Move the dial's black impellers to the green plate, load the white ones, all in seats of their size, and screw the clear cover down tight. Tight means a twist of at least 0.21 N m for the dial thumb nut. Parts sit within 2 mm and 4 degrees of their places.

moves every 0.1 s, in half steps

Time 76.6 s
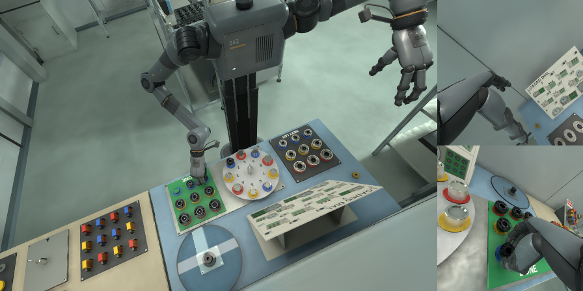C557 R450732355499600499483499401032t517521624i526570624m506569625r486543557e399656447 L598612361500600500475500597096t517513622i529394623m506393625r487460567e634587460

Rt500499500i500501500m500501500r500499500
R500502500t500499500i500502500m500502500
Rt500498500i500502500m500503500
Rt500495500i501506500m500507500r500500502
R500496500500498500500t500495500r500499505
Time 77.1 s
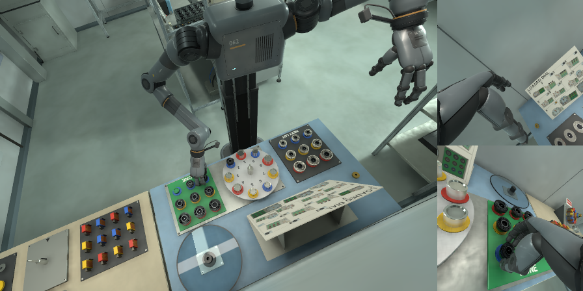C557 R450732355499600499482499402041t517517624i526575624m506575625r487541558e400656447 L598612361500600500475500597096t517513622i529394623m506393625r487460567e634588460

R500492500t500497500r500499505
R500480500r500499506
R502468500i500501500r500500505
R514450506r500500504
R530434513500504500500e492490498
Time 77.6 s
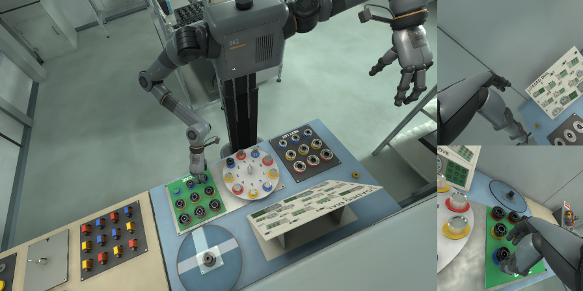C557 R452723356500600499483499402046t517515624i526578624m506578625r487540566e398654447 L598612360500600500475500597096t517513622i529394623m506393625r487460567e634588460

R556438527500506500500
R581450537500506502500
R595464542500508500500
R597480544502508500500e550556489
R587500542e550550487
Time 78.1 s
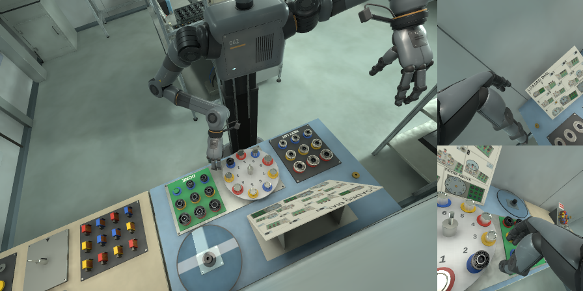C557 R475713367499600499476499403046t517515624i526578624m506578625r487540566e406663446 L598612361500600500475500597096t517513622i529394623m506393625r487460567e634587460

R573516535500502500500e548544493
R546526521500502500500e534528497
R522526512e516512500
R506516504
hold
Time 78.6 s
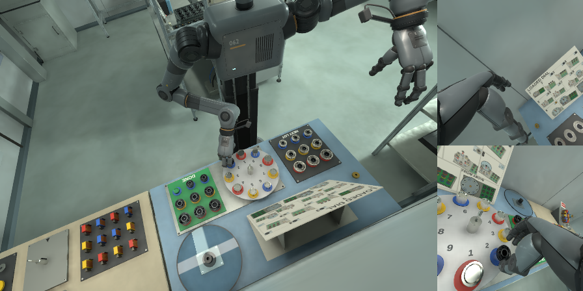C557 R483718371499600499475499403046t517515624i526578624m506578625r487540566e414670445 L598612361500600500475500597096t517513622i529394623m506393625r487460567e634588460

hold
R500500500
R500504500t500503500i500498500m500497500 Lt500497501i500502501m500503500
R500516500t500506500i500495500m500495500 Lt500492502i499508501m500508500
R500526500500498500500m500495500 Lt500488502i499511501m500512500
